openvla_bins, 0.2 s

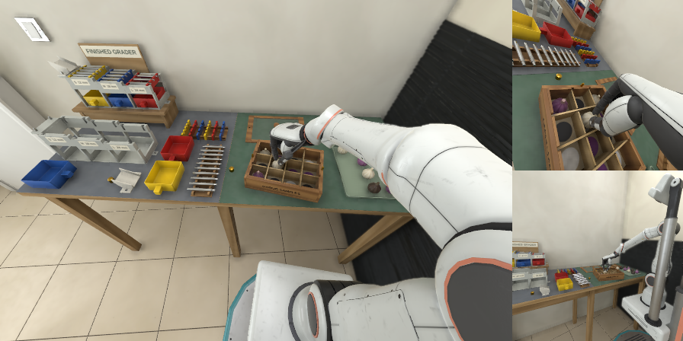R 87 -45 726, -4 58 82, -51 -71 48, 0, tips 21 53 176, 23 79 178, 9 64 89, -14 61 79, -31 60 72. Base. Camera 614, 0 -64 -77

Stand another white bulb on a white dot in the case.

128 134 137 128 128 128 0 128 128 128 128 128 128 128 128 128 128 128 128 128 128 128 128 128 128
